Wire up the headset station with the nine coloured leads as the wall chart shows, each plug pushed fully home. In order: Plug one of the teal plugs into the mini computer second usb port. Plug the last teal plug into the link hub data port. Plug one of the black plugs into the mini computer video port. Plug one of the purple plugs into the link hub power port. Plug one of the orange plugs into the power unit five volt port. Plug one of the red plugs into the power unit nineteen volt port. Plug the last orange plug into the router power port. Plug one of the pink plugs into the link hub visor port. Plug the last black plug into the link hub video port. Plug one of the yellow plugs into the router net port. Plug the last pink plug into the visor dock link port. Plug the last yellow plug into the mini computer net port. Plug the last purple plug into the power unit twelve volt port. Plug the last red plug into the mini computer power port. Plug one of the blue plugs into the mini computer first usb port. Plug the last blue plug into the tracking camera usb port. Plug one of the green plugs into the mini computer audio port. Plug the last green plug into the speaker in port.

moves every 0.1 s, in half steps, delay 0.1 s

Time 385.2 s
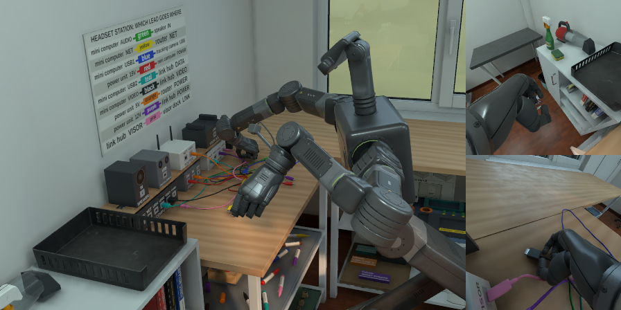C523 R502729791491593535597500523000t518536607i519558608m506544575r490540566l479539560e549651754 L495662547466591523557500582006t517469607i518438608m506457574r490460566l478461560e565638491

Rt502514491i503487491m500500497r500500497l500500498
Rt502514490i503487491l500500497
Rt501511493i502490494m500500497r500500497
Rt501511494i502490495m500500497r500500497l501500497
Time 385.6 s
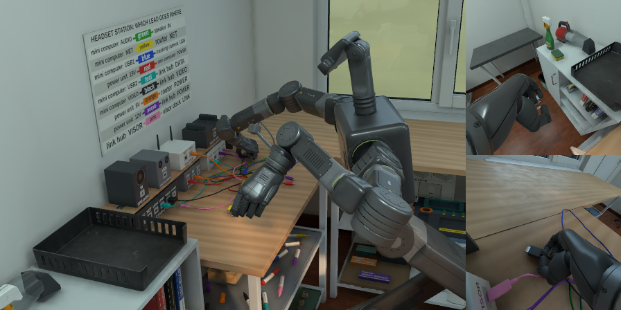C523 R502729791491593535597500523000t518540604i519555605m506544572r490540564l479539557e549651754 L495662547466591523557500582006t517469607i518438608m506457574r490460566l478461560e565638491

Rt501512493i502489494m500500497r500500497
Rt501513493i501488494m500500497r500500497l501501498
Rt501514492i502487493m500500497r500500497l500500498
R504496500t502515491i503486492m500500497l500500498
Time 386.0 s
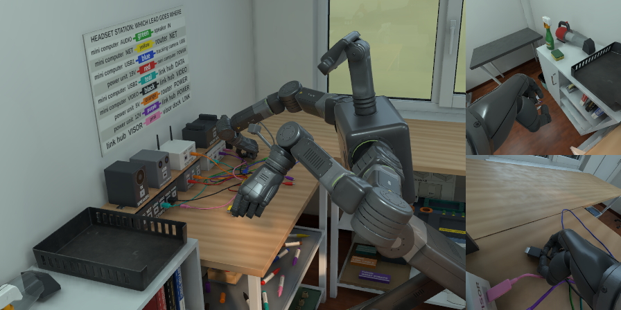C523 R502729791491593535597500523000t518540605i519554606m506545569r490540560l479540554e549651754 L495662547466591523557500582006t517469607i518438608m506457574r490460566l478461560e565638491

R512494503500502500500t502516490i503485491m500500497r500501497l500500498
R525490508500506500500t502517490m500500497l500501498
R539490515498510500500t502517489i503484490m500500497
R549492522496512500500t503518489m500500497r500501499l500501499
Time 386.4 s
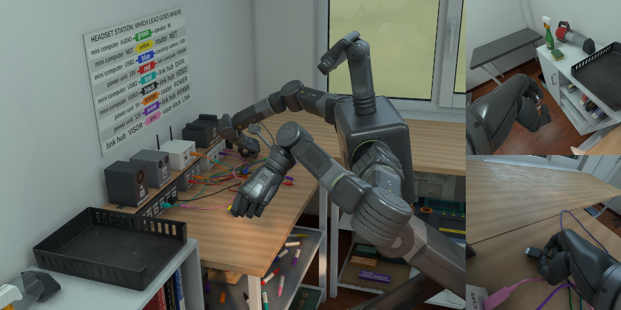C523 R506727793493593535598500520000t518540605i519554606m507545565r490541557l479540552e552651756 L495662547466591523557500582006t517469607i518438608m506457574r490460566l478461560e565638491

R552496528494514500500t503518488i504483489l500501499
R550498532492514497500t503519488i504482488m500500498r499502499
R538502525492512497500t503519487
R521506514494508500500t503520487i504482487
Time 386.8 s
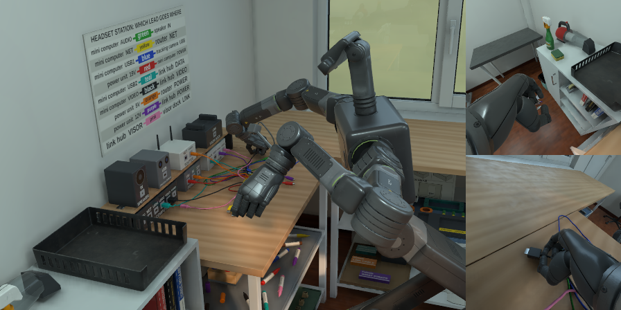C523 R515727798496595531599500512000t518540605i519554606m507545563r490542556l478541551e557651758 L495662547466591523557500582006t517469607i518438608m506457574r490460566l478461560e565638491

R506508500494504500500t503520487i504481487
R496506494492500499500t504521484i505480484
R495506492492500499500t504523482i505478482
R495504492494500500500
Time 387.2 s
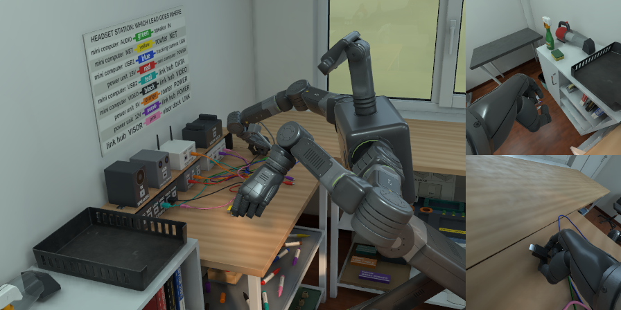C523 R516729798497596527600500509000t518543605i519552607m507545562r490543556l478541551e557652758 L495662547466591523557500582006t517469607i518438608m506457574r490460566l478461560e565638491

Rt503516488i504484488m500500502r500500502l500499501
Rt501501498i501498496m500498507r500499503l501499503
Rt500490501i499509500m500499507r500498508l501498507
Rt499489502i498510501r500499505l501499505
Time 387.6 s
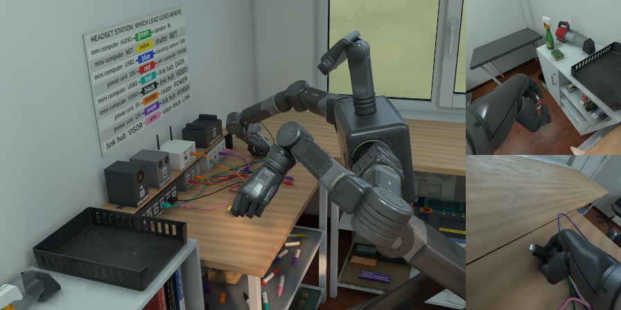C523 R515730798498597525600500509000t518542604i519554606m507543568r490541560l479540554e556652757 L495662547466591523557500582006t517469607i518438608m506457574r490460566l478461560e565638491

Ri498508502m500500507
Rr500500502l500500502
Ri500501500m500499503
R502498500498500500500m500500501r500500502l500500502
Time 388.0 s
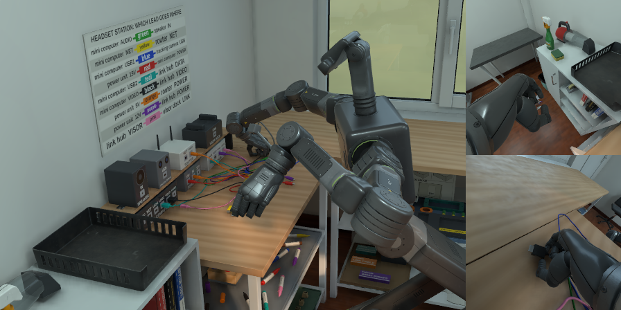C523 R515730797498597525600500509005t517532607i518562608m507543574r490541564l478539558e556652757 L495662547466591523557500582006t517469607i518438608m506457574r490460566l478461560e565638491

R502498500492500499500r500500502
R500498500486500499500
R500496500486500499500r500499501
hold
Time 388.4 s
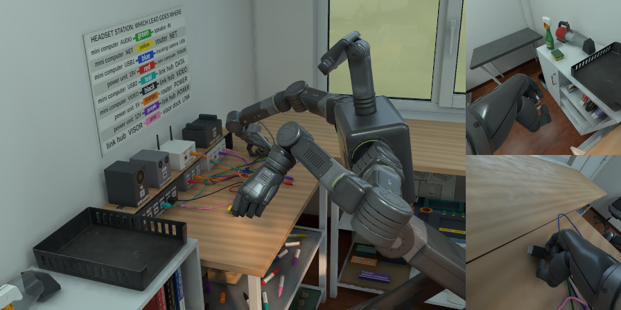C523 R515730797498598518600500509006t517532607i518562608m507543574r490541566l478539559e555652757 L495662547466591523557500582006t517469607i518438608m506457574r490460566l478461560e565638491

hold
hold
hold
Rt500493501i499506500
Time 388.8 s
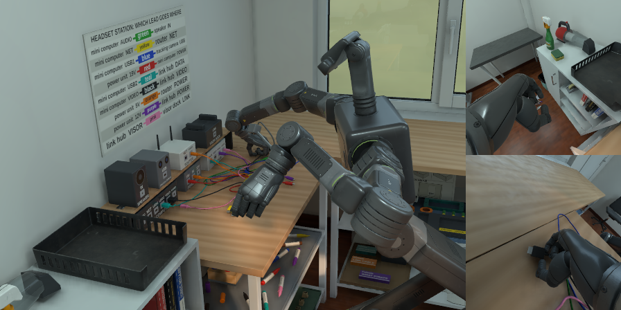C523 R515730797498599517600500509006t517532607i518562608m507543574r490540566l478539559e555652757 L495662547466591523557500582006t517469607i518438608m506457574r490460566l478461560e565638491

Rt499488500i498514499
Rt499488501i498516499
Rt499491500i499508499
Rt500497499i500501500
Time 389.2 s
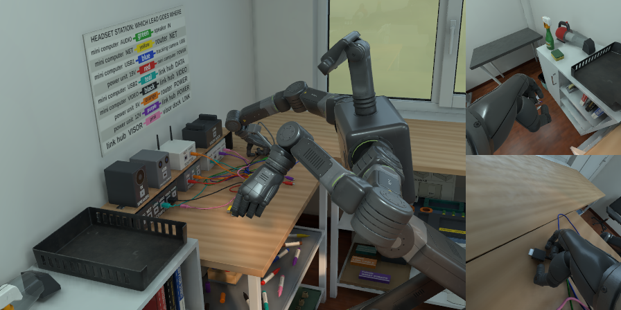C523 R515730797499599517600500509024t516521607i516576607m507543574r490540566l478539559e555652757 L495662547466591523557500582006t517469607i518438608m506457574r490460566l478461560e565638491

Ri500497501
R502498498
R506496494i500499500
R508496495
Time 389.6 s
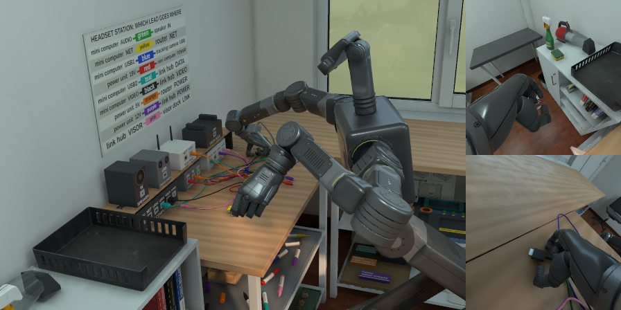C523 R515730797498599517600500509025t517519606i516575608m507543574r490540566l478539559e555652757 L495662547466591523557500582006t517469607i518438608m506457574r490460566l478461560e565638491

hold
hold
hold
R500496494500484500500t500502500i500497500
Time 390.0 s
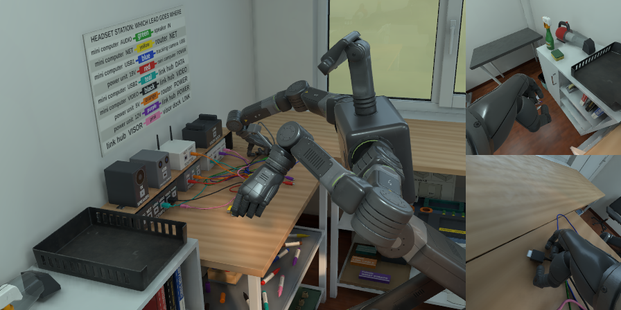C523 R516730797498599517600500509025t517519606i516575607m507543574r490540566l478539559e556652757 L495662547466591523557500582006t517469607i518438608m506457574r490460566l478461560e565638491

R501496488500468500500t500504500i500495500
R503496486500472500500
R503498488t500503500i500495500
R501498492i500496500
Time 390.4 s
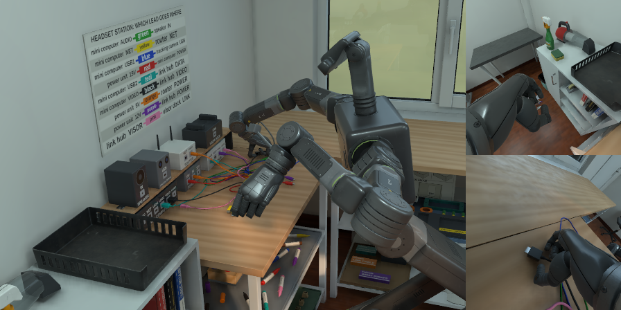C523 R516730795496599516597500524019t516522606i517569607m507543574r490540566l478539559e561651759 L495662547466591523557500582006t517469607i518438608m506457574r490460566l478461560e565638491

hold
Rt501503500i500499500
Rt501504500
Rt501504499i501495498m500500499r500500499
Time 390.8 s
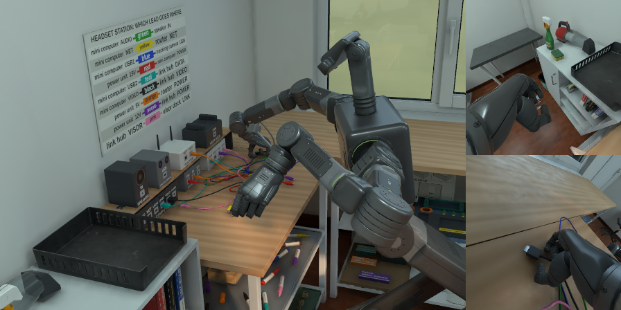C523 R516730794496599516597500524014t517525606i517567608m507543574r490540566l478539559e561651759 L495662547466591523557500582006t517469607i518438608m506457574r490460566l478461560e565638491

Rt500501500i500499500m499500500r501500500
Rt500503499i501497499m500500499r500500499
R500496500496502500500t500500501i500499501m500500501r500500501
R496494500486506499500t500504501i500498501
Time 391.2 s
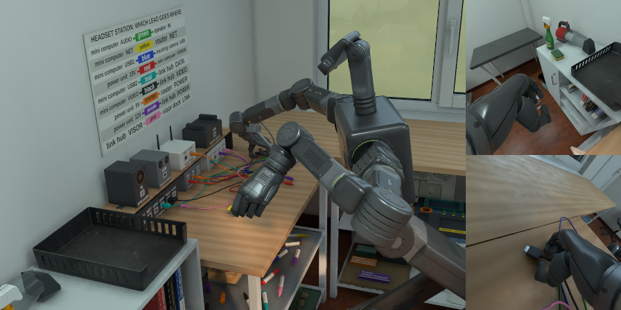C523 R516730794496599516597500524010t517528606i518564607m506543574r490540565l478539559e561651759 L495662547466591523557500582006t517469607i518438608m506457574r490460566l478461560e565638491

R494490502478508496500t501509497i501492497m500500499r500500499l501500499
R494490504476510494500t500501500i500499500m500501500r500501500l501500500
R496492504482508495500t501503498i501496498m500501499r500500499
R498496500490504497500t499497502i499504502m500500501r500500501
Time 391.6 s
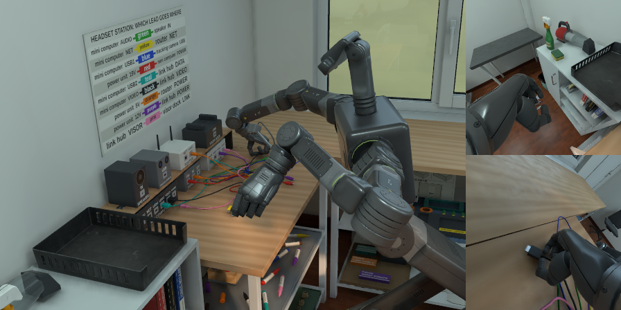C523 R515728795500600502598500518004t518532605i518560606m507544574r490540566l479539559e555652757 L495662547466591523557500582006t517469607i518438608m506457574r490460566l478461560e565638491

Rt500499501
hold
hold
hold
Rt500503500i500497500
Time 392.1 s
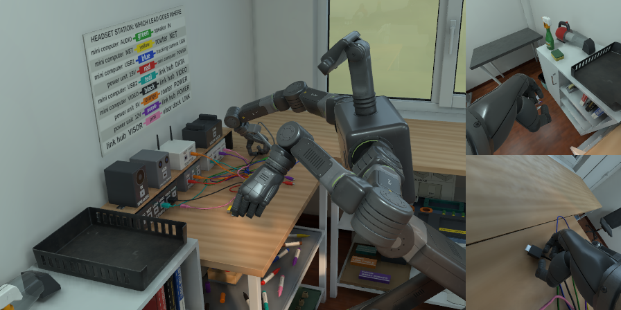C523 R515728794500600500598500518006t518532606i518563608m507543574r490540566l479539559e554652756 L495662547466591523557500582006t517469607i518438608m506457574r490460566l478461560e565638491

Rt500505500i501495500
hold
Ri501495500
Ri500495500
Rt500501500i500495500
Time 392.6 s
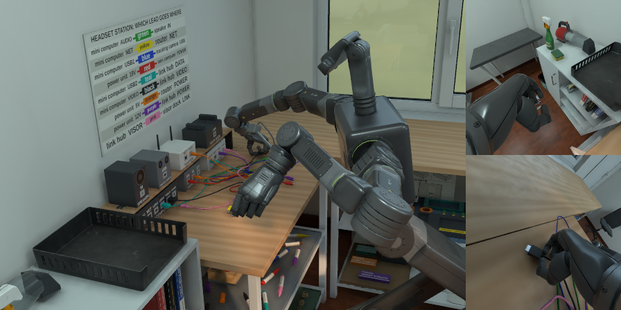C523 R515728794500600500598500518000t518536606i519557608m507543574r490540566l479539559e554652756 L495662547466591523557500582006t517469607i518438608m506457574r490460566l478461560e565638491

Rt500502500i501495500
Rt501509494i502490493m500500499r500500498l500500499
Rt503521485i505480484m500500497r500500497l500500497
Rt505529476i507474475
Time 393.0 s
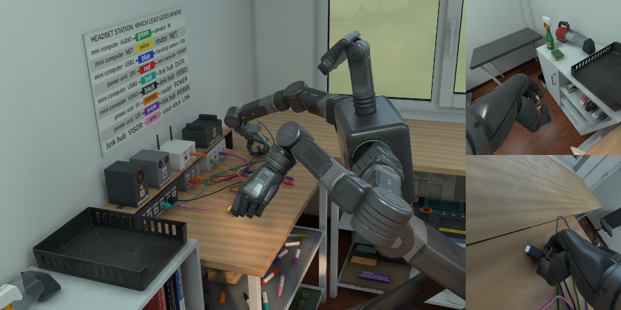C523 R515728794500600500598500518000t518537606i519553607m507543574r490540565l479539559e554652756 L495662547466591523557500582006t517469607i518438608m506457574r490460566l478461560e565638491

Rt504527479i506475478m500500497r500500497
Ri506475479m500500497r500500497l501500498
Rm500500497l501501498
Rt505526480m500500497r500500497l501501498
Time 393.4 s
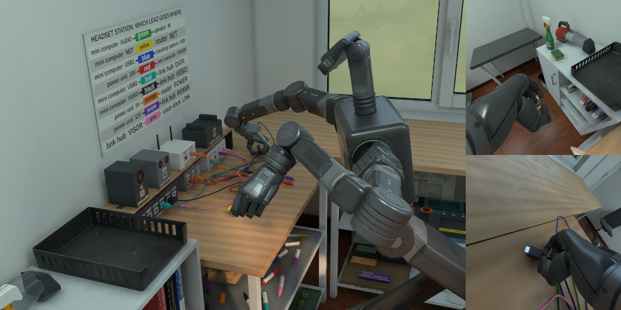C523 R515728794500600500598500518000t517540604i519553607m507543570r490540562l479539556e554652756 L495662547466591523557500582006t517469607i518438608m506457574r490460566l478461560e565638491

Ri506474478m500500497r500500497l500500498
hold
R500494500t505526479i506473477m500500497r500501497l500500498
R500488500
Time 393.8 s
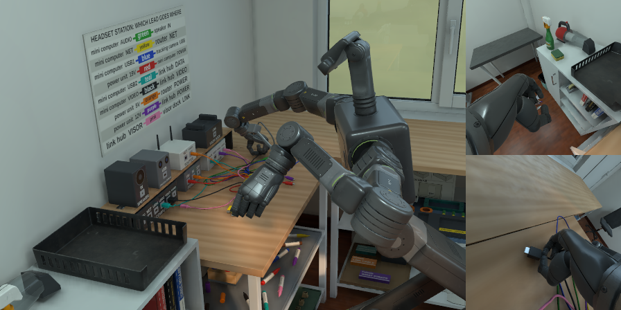C523 R515728794500600500598500518000t517540604i519553607m507543566r490540559l479540553e554652756 L495662547466591523557500582006t517469607i518438608m506457574r490460566l478461560e565638491

R500480498
R502472498i507473476m500501498r499501499l500501499
R501460492
R498452480
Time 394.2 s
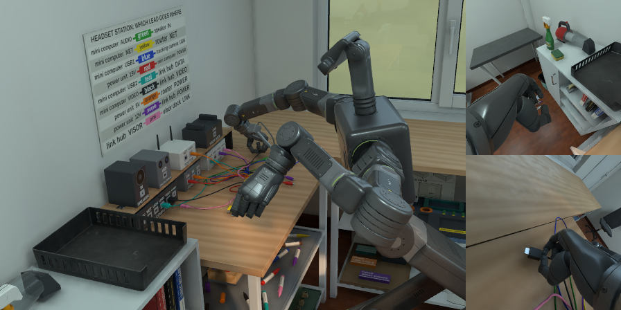C523 R515724794500600500598500518000t516540604i519553608m507544564r490541557l479541552e556650757 L495662547466591523557500582006t517469607i518438608m506457574r490460566l478461560e565638491

R489446465504492502500m500501499r500502499l500501499e523468508
R481444452512482505500
R472450446516472507500
R466462447518468507500
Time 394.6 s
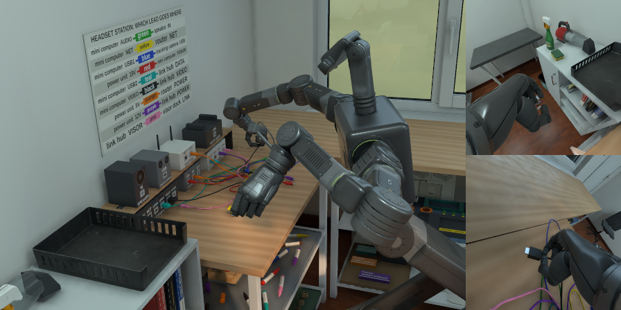C523 R512714787498600505597501525000t516540604i519553608m507545563r490543556l478542551e561645759 L495662547466591523557500582006t517469607i518438608m506457574r490460566l478461560e565638491

R458476451519464509500
R457488457519466511500
R455496463517466513500
R454502469515466515500
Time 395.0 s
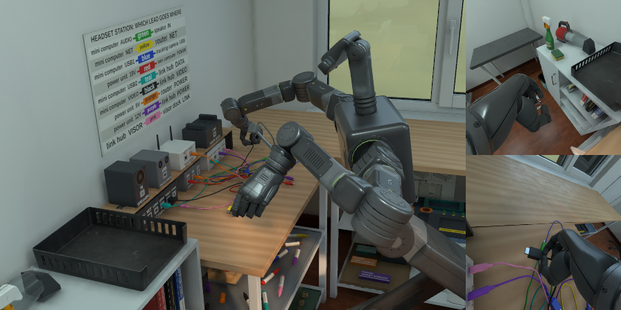C523 R505710779490598515589502545000t516540604i519553608m507545563r490543556l478542551e562644759 L495662547466591523557500582006t517469607i518438608m506457574r490460566l478461560e565638491

R452512470515464515500
R452520476515466517500
R451530480515466517500
R457542485513466519500
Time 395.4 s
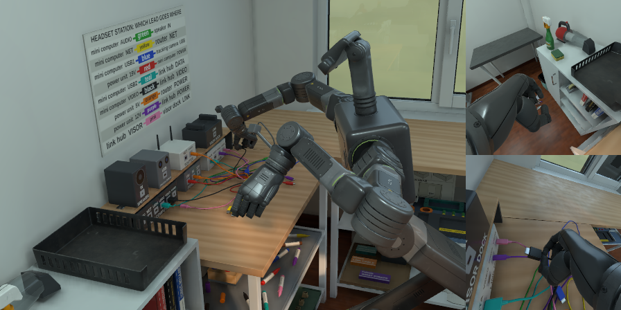C523 R493713774473594522574506567000t516540604i519553608m507545563r490543556l478542551e560645759 L495662547466591523557500582006t517469607i518438608m506457574r490460566l478461560e565638491

R461554491511468517500
R462560501509474515500
R461552511507482511500
R463538515
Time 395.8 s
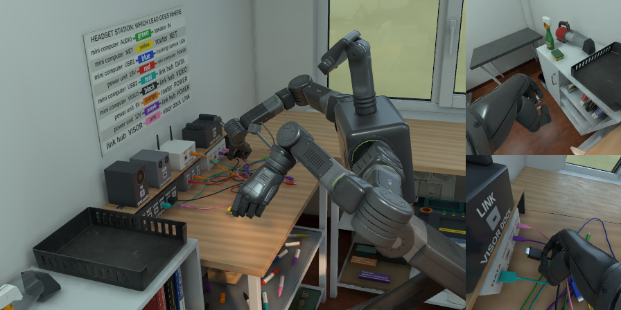C523 R484724773459589521558507581000t516540604i519553608m507545563r490543556l478542551e557648758 L495662547466591523557500582006t517469607i518438608m506457574r490460566l478461560e565638491

R471520514
R481506507
R492498503
R496496502
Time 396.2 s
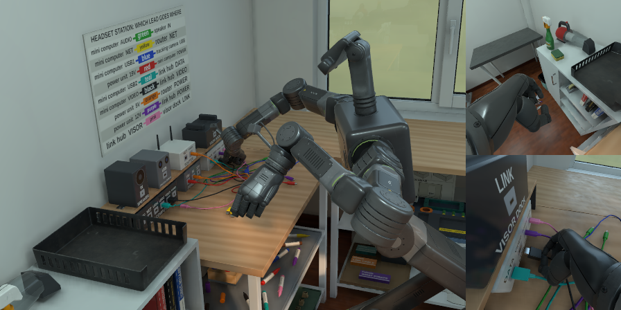C523 R479728775458588521556507582000t516540604i519553608m507545563r490543556l478542551e553649756 L495662547466591523557500582006t517469607i518438608m506457574r490460566l478461560e565638491

hold
hold
hold
R502494500503500490500e484492493
R502490502508500479500
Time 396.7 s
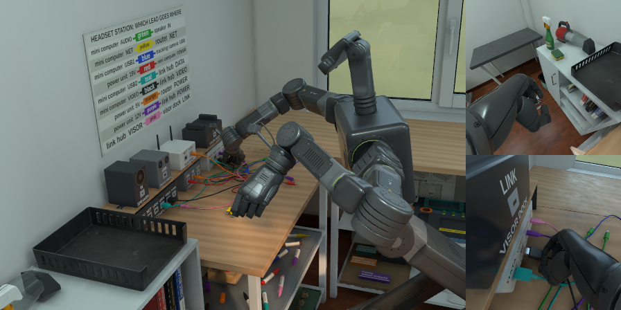C523 R479728775458588521556507582000t516540604i519553608m507545563r490543556l478542551e552649755 L495662547466591523557500582006t517469607i518438608m506457574r490460566l478461560e565638491

R502488502510500473500
R504490504510500473500
R502494502507500482500
R500496502
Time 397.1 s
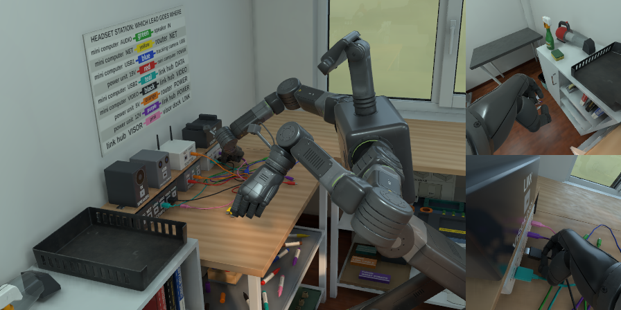C523 R480726776473593527556492583000t516540604i519553608m507545563r490543556l478542551e546648752 L495662547466591523557500582006t517469607i518438608m506457574r490460566l478461560e565638491

R500498502500500498500
hold
hold
hold
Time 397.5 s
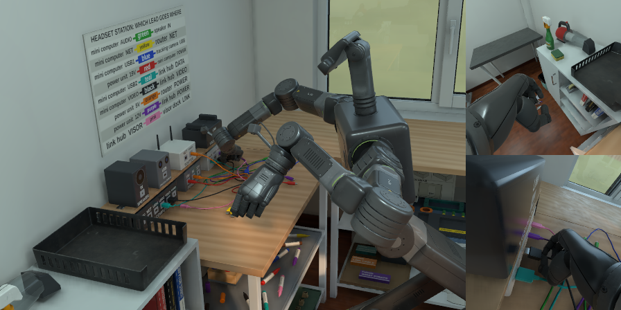C523 R479727776475593527556490583000t516540604i519553608m507545563r490543556l478542551e545648752 L495662547466591523557500582006t517469607i518438608m506457574r490460566l478461560e565638491

R500496500
R498494500
R496494500
R496494500
hold
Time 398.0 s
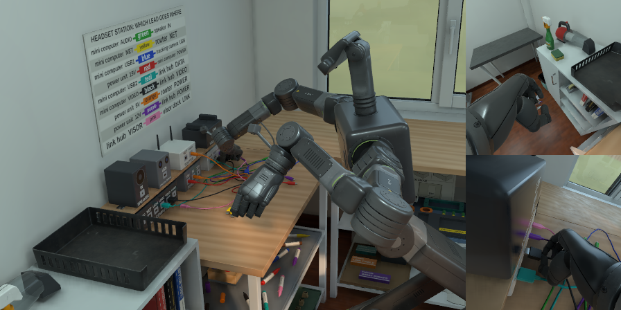C523 R479726776475593527556491582000t516540604i519553608m507545563r490543556l478542551e545648751 L495662547466591523557500582006t517469607i518438608m506457574r490460566l478461560e565638491

R496496500
R496496500
R496494500
hold
R496494498
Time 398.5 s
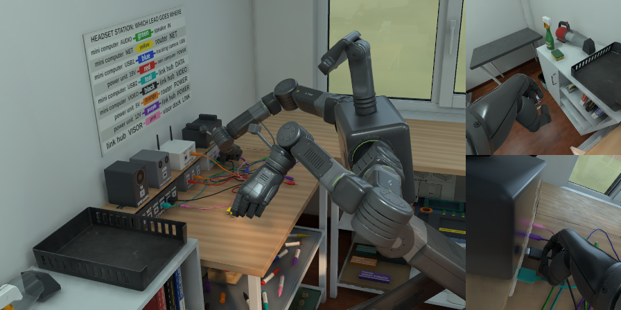C523 R479726776475593528556490582000t515541604i519553608m507545563r490543556l478542551e545648751 L495662547466591523557500582006t517469607i518438608m506457574r490460566l478461560e565638491

R496494498
R494494498
hold
R494494500
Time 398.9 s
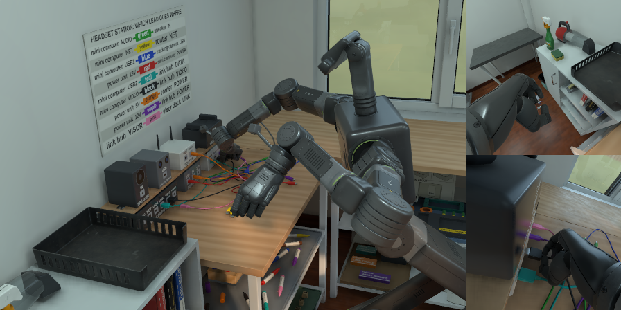C523 R478725776475593528556490582000t515541604i519554608m507545563r490543556l478542551e545648751 L495662547466591523557500582006t517469607i518438608m506457574r490460566l478461560e565638491

R494494500
R492492497
hold
hold
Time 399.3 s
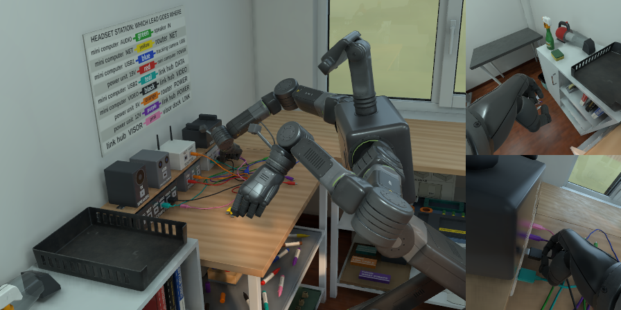C523 R478725776476593528556490582000t515541604i519554608m507545563r490543556l478542551e545648751 L495662547466591523557500582006t517469607i518438608m506457574r490460566l478461560e565638491

R494496500
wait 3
R496496498
R498496498
hold
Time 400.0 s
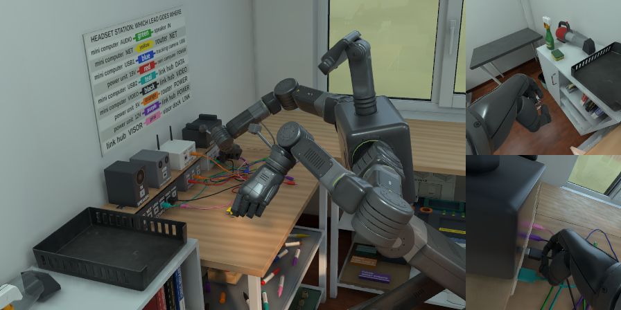C523 R478725776475593528556491582000t515541604i519553608m507545563r490543556l478542551e545648751 L495662547466591523557500582006t517469607i518438608m506457574r490460566l478461560e565638491

hold
R498496498
hold
hold
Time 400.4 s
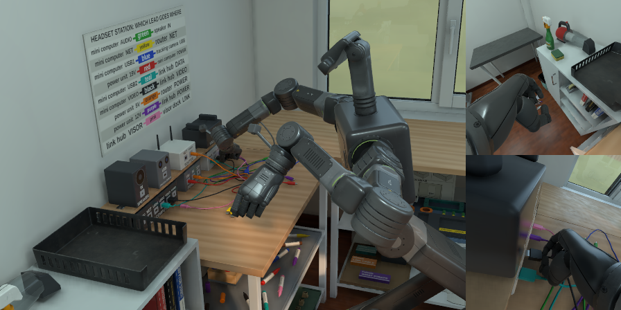C523 R478724776475593528556491582000t515541604i519553608m507545563r490543556l478542551e545648751 L495662547466591523557500582006t517469607i518438608m506457574r490460566l478461560e565638491

R498496498
hold
hold
R496496500
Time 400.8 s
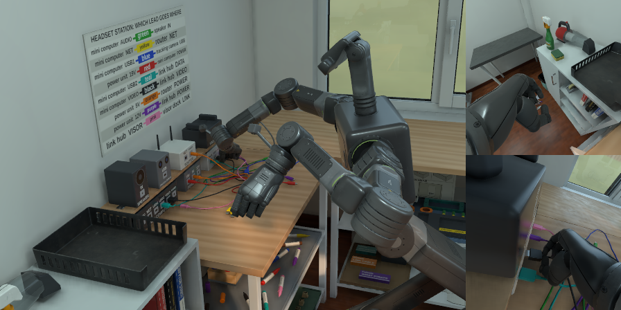C523 R478724776475593528556491582000t515541604i519553608m507545563r490543556l478542551e545648751 L495662547466591523557500582006t517469607i518438608m506457574r490460566l478461560e565638491

hold
R494496500
hold
hold
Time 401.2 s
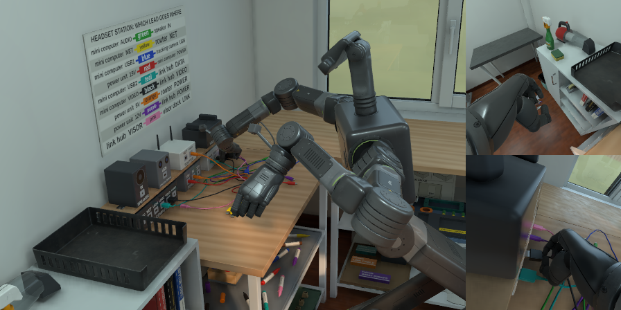C523 R478724776475593528556491582000t514541604i519554608m507545563r490543556l478542551e544648751 L495662547466591523557500582006t517469607i518438608m506457574r490460566l478461560e565638491

hold
R500496498
R504498496
R508498495
R510500495
R510498499
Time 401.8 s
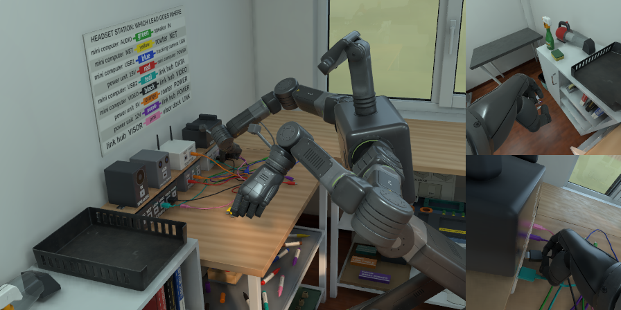C523 R478724775475593527556491583000t514541604i519553608m507545563r490543556l478542551e545648752 L495662547466591523557500582006t517469607i518438608m506457574r490460566l478461560e565638491

hold
hold
hold
hold
hold
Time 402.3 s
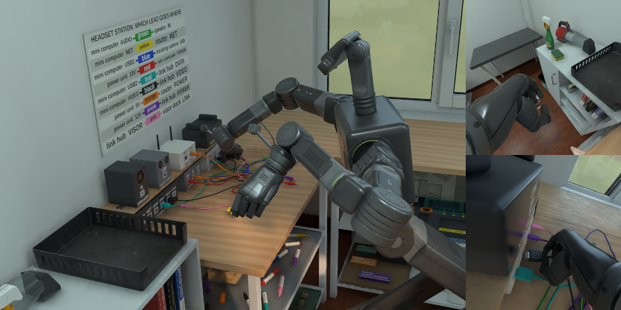C523 R479724775475593527556491582000t514541604i519553608m507545563r490543556l478542551e546648752 L495662547466591523557500582006t517469607i518438608m506457574r490460566l478461560e565638491

hold
R504498500
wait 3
R500500500502506506500
R502502500505512512500
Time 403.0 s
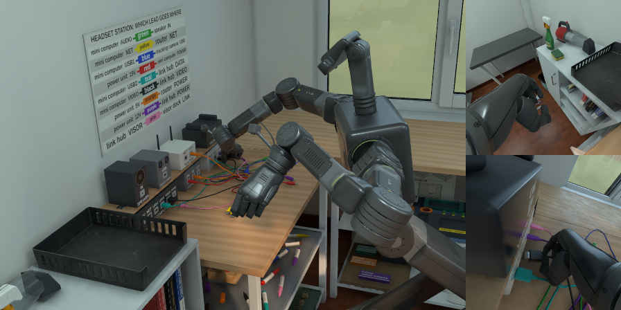C523 R480724775475593528556491582000t514541604i519553608m507545563r490543556l478542551e546648752 L495662547466591523557500582006t517469607i518438608m506457574r490460566l478461560e565638491

R502504500507514515500
R502504500505514514500
R500504500505512512500
R500504500505512512500
